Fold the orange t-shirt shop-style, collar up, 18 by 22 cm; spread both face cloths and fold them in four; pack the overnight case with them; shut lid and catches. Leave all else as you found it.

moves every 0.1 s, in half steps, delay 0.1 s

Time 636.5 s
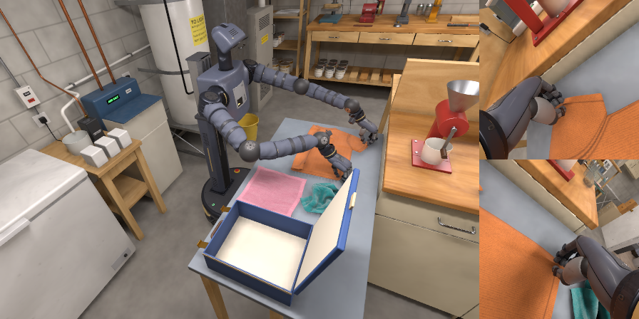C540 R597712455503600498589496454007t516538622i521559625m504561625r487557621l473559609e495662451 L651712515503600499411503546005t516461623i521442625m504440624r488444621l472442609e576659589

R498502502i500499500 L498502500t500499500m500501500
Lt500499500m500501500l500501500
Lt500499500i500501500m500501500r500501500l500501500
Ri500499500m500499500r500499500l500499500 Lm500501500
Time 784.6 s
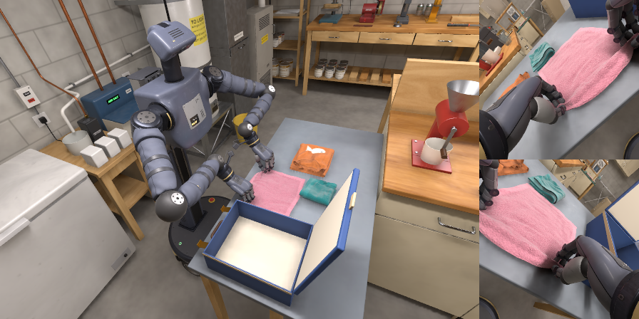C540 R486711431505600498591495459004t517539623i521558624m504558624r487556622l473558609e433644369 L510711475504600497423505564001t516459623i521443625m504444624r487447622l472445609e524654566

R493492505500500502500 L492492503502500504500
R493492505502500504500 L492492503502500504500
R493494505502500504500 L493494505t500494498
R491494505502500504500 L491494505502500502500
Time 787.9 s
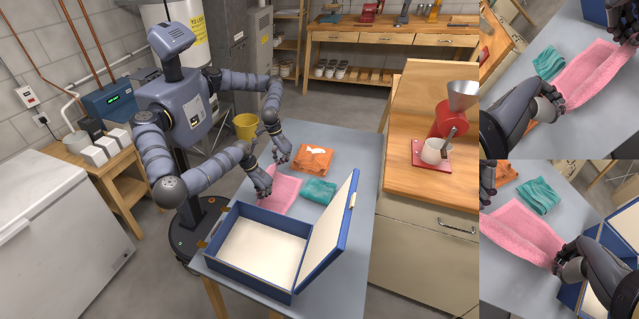C540 R502692422480597510589522460004t517539623i521558624m504558624r487556622l473558609e437627366 L526692467480597510425478563000t516459623i521443625m504445624r487449622l473447609e532638558

hold
R509504493502500504500 L509504493502500504500
R519508488505502507500 L520508486505500507500
R522512485505502507500 L524512481505500507500
R522512485503500508500 L524512481505500507500t500492497
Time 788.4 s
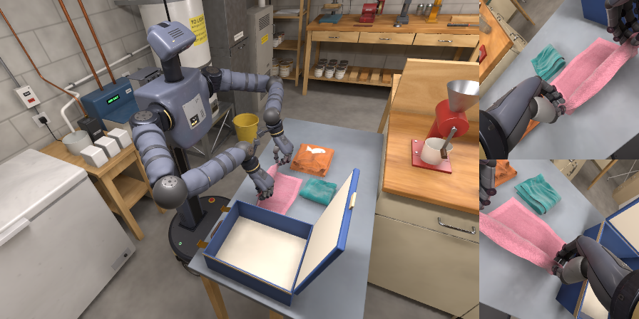C540 R504693421478597512588525459004t517539623i521558624m504558624r487556622l473558609e437627367 L527693466477597512426475562000t516459623i521443625m504445624r487449622l473447609e532638556

R520512486503500508500 L524512483503500508500
R520510486505502507500 L524510483503500508500
R521512488505502507500 L522512485505500507500
R519514488503500508500 L520514486505500507500
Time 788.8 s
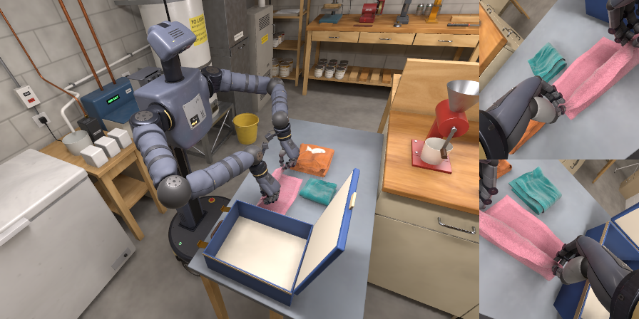C540 R508695418472595515586532460004t517539623i521558624m504558624r487556622l473558609e440628368 L533695462472595515428469562000t516459623i521443625m504445624r487449622l473447609e533639551

R515518488503500508500 L517516486503500506500
R513518490 L515518488502500504500
R511518493500502504500e511504507 L511518491502500504500
R511518493500502504500e511504507 L511520493502500504500
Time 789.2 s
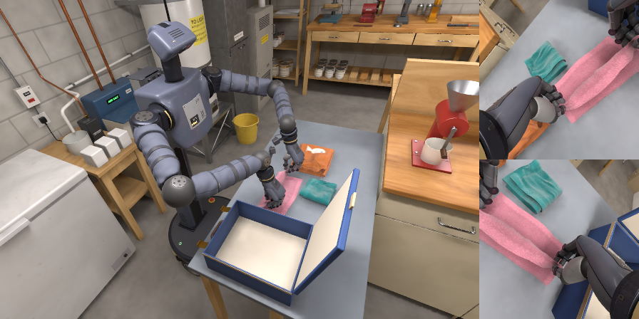C540 R512699416467593517584537460004t517539623i521558624m504558624r487556622l473558609e443630370 L537699459467593518429463560000t516459623i521443625m504445624r487449622l473447609e533641546

R511520495502500504500e511504507 L511522493500500504500
R509522495502500504500 L509522493500500504500
R509520493502502504500 L509520493502500504500
R509520493500502504500 L511518493502500504500
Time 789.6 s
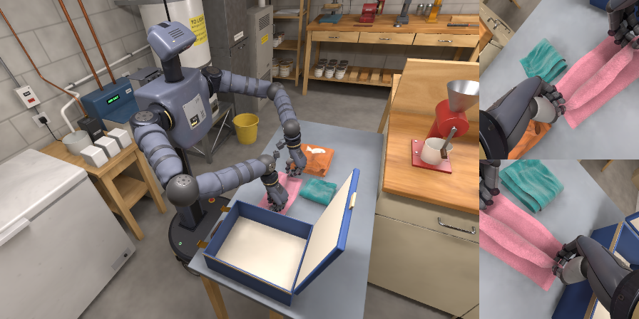C540 R514704414464591519582541460004t516539623i521558624m504558624r487556622l473558609e445631371 L539704457464591519431460560000t516459623i521443625m504445624r487449622l473447609e532643543

R509520493500500504500 L511520493502500504500
R509520495502500504500 L511520493502500504500
R506512497
hold
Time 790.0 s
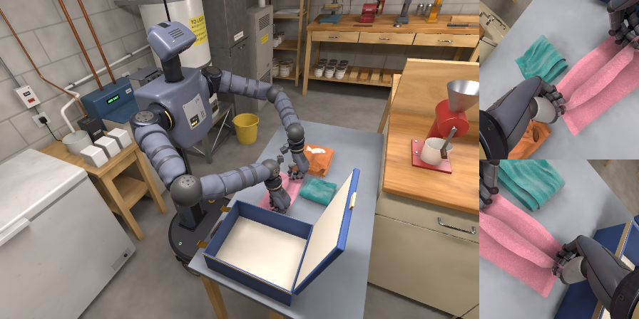C540 R516708413462590520581543460004t516539623i521558624m504558624r487556622l473558609e447633373 L541707456461590520432457559000t516459623i521443625m504445624r487449622l473447609e532644541

hold
hold
L500500500
hold
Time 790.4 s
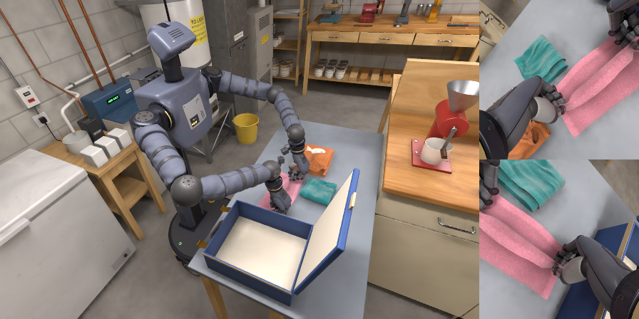C540 R516708413462590520581543460004t516539623i521558624m504558624r487556622l473558609e447633373 L541708456461590520432457559000t516459623i521443625m504445624r487449622l473447609e532644540

R502500500
R502498500
hold
hold
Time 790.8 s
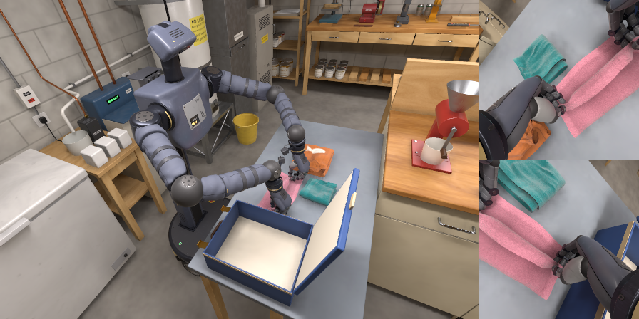C540 R516708413462590520581543460004t516539623i521558624m504558624r487556622l473558609e447633373 L541708456461590520432457559000t516459623i521443625m504445624r487449622l473447609e532644540

hold
R504500498t501515494i499492497m500497499 Lt502483493i499511496m501504498
R509500495t503527487i499485494m500493497 Lt502477490i499514495m501505498
R507498495495500494500t503529485i499484494m500492497l500499500 L500500500497500492500t501483493i499510496m500504498r500499500l500499500
R502498500492500487500t503526488i499485495m500494498r500499500 L500498500492500487500t500497499i499503499m500499500r500494500l499494500
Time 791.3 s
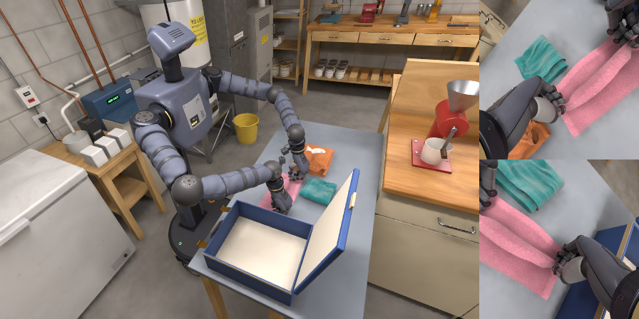C540 R517708412462590520581543460002t516540622i521558624m504557624r487556622l473558609e447633373 L541708456461590520432457559000t516459623i521444625m504445624r487449622l473447609e532644540

R498498500492500483500t502519492i500488496m501496499r500498500l500498500 L498498500492500483500t499506501i499498500m500496501r500492500l500494500
R498498500492500485500t501515494i500490497 L498498498492500483500t499509501i500496500m500494501r500492500l500493500
R500498500490500485500t501510496i500493498m500499500r500501500l500501500 L500498498492500483500t500511501i500494500m500493501r500494500l500493500e501494512
R502498500490500483500t499499500i500499500m500502501r500506500l500506500 L500498498492500483500t500507501i500496500m500496500l500495500
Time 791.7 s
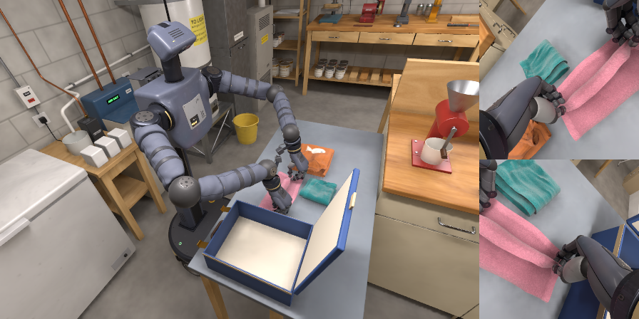C540 R518708412471595515585532458002t516541623i521558625m504557624r487554622l473556609e445633372 L541708455472595516428468561006t515463624i521442625m504442625r487441622l473441609e532645543

R500498500492500483500t499490501i500506500m500507501r500509500l499510500 L500498500492500483500t500505500i500496500m500496500r500496500l500495500
R498500500492500485500i500504500m500505500r500507500l500507500 L498500500492500483500t500504500i500496500m500496500r500495500l500496500
R498500500490500483500t499486501i500509500m500508500r500508500l500508500 L500498498492500483500t500504500i500496500m500496500r500495500l500495500
R500498500490500483500t499494501i500504500m500504500r500504500l500504500e491500495 L500498498492500483500i500497500m500497500
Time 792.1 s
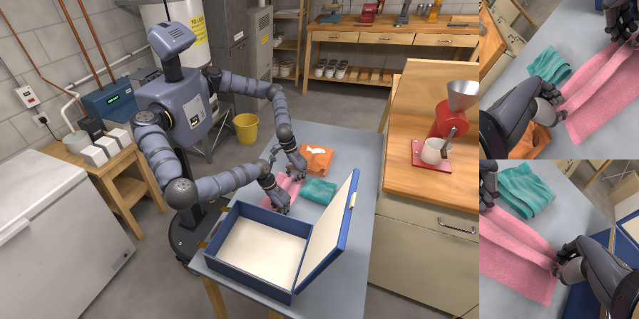C540 R519708412485599508588517456015t515532624i521562625m504562625r487562622l472565609e442635370 L542707455486599509424484563021t515471624i521435625m504435625r487435622l472433609e531645547

R502498500492500481500t500496500i500504500m500504500r500504500l500504500 L500498500490500483500
R502496500492500481500t500499500r500502500l500502500 L500498502486500483500i500499500r500499500
R500498500490500479500m500501500r500502500 L502500502486500483500
R502498500490500479500l500501500 L502500500486500481500t500501500m500499500l500499500
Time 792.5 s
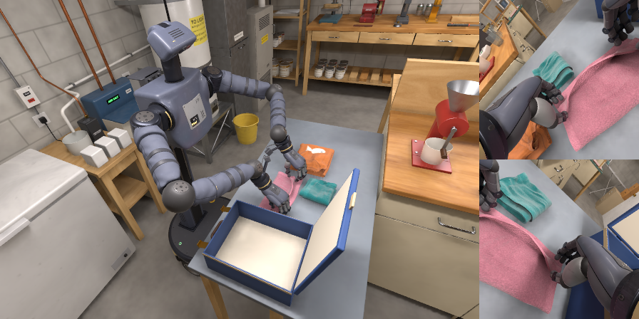C540 R519707411497600502589504455025t515527624i521567625m504567625r487567622l472569609e440635369 L542707454497600502423496564025t515473624i521433625m504433625r487433622l472431609e531646550

R502500500490500479500 L502500500486500481500
R502500500490500479500i500501500m500501500l500501500 L502498498484500482500i500499500
R500502500490500479500 L500500500484500482500
R502500498490500481500e494512501 L502500500486500483500
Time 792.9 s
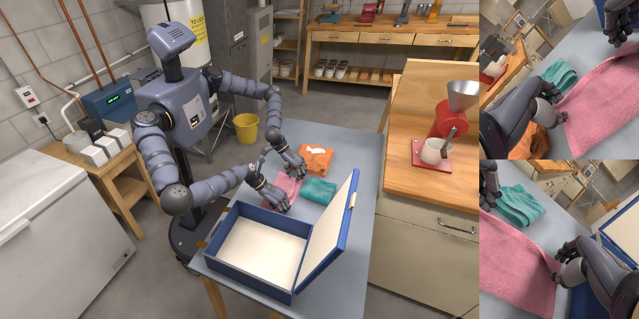C540 R520707411513599494589486456026t515526624i521567625m504567625r487568622l472570609e438639369 L543707454511599491424514563026t515474624i521433625m504432625r487432622l472430609e529650554

R506500495493500489500 L506500497491500489500
R511500495497500494500 L511500495
R513500492 L513500492
R511500493 L511500493500500498500
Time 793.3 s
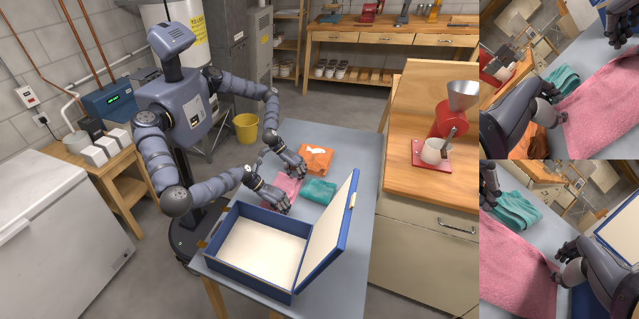C540 R522707410522597489587475457027t515526624i521568625m504568625r487568622l472570609e437641369 L545707453519597484425525562027t515474624i521432625m504432625r487432622l472430609e527653556

R511498495500500498500 L511500493
R511498495 L511500493e504494496
R513500492498500498500 L513498492498500500500e504492496
R513500492 L513500494498500498500e504494496
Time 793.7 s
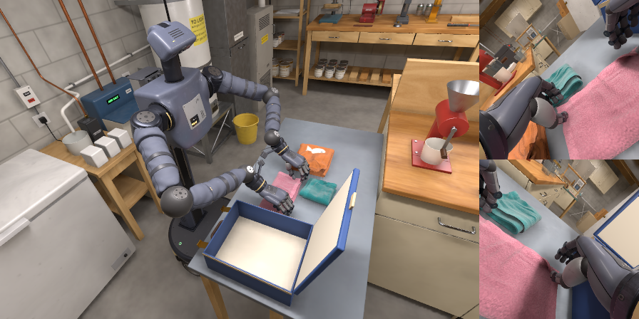C540 R525707409523597489587474457027t515526624i521568625m504568625r487568622l472570609e438641370 L548707451520597484425526562027t515474624i521432625m504432625r487432622l472430609e527652554

R511500495 L511500495e502500496
R511500495500500498500 L511500493e502500496
R511498495 L511498493
R511496495t500499500i500501500m500501500r500501500l500501500 L511496493t500501500i500499500m500499500r500498500l500499500
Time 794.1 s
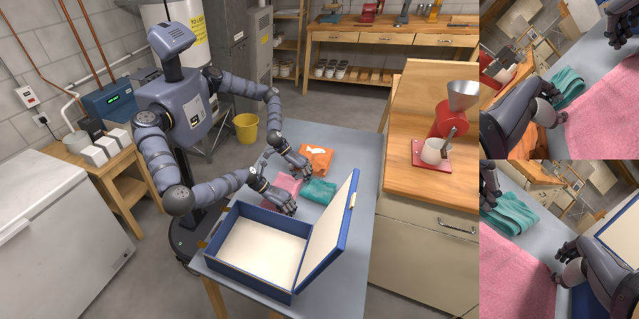C540 R527707407524596488586473457027t515526624i521568625m504568625r487568622l472570609e439641370 L550707450521596483426527561027t515474624i521432625m504432625r487432622l472430609e528652553

R509480495502500504500 L509480495502500502500
R507462495503500508500t500498500i500502500m500502500r500502500l500502500 L506462495505500507500t500502500i500498500m500498500r500498500l500498500
R506452495505500511500r500502500e507460493 L504452496507500509500
R506452497505500511500t500497500i500502500m500502500r500502500l500502500e509458495 L506452495509500509500t500503500i500498500m500498500r500498500l500498500
